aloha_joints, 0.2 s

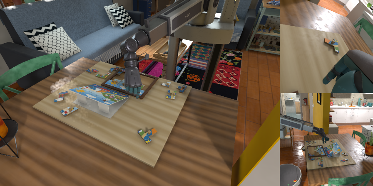R joints 25 77 108 34 -62 -71, 653 -176 72, -3 -2 -100, 83 56 -3, 7, tips 15 29 122, 15 66 123, 6 36 87, -9 31 78, -19 32 70. Torso joints 702. Base. Camera 1240 93 596, -72 -31 -63, -39 92 0
[0.432, 1.352, 0.108, 0.585, -1.076, -1.238, 0.07, 0.015, 0.029, 0.122, 0.015, 0.066, 0.123, 0.006, 0.036, 0.087, -0.009, 0.031, 0.078, -0.019, 0.032, 0.070, 0.702, 0.000, 0.000, 0.000]

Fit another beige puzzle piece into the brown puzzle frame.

[0.309, 1.347, 0.106, 0.446, -0.846, -0.823, 0.08, 0.015, 0.029, 0.122, 0.015, 0.067, 0.123, 0.006, 0.036, 0.087, -0.008, 0.031, 0.078, -0.018, 0.032, 0.071, 0.702, 0.000, 0.000, 0.000]
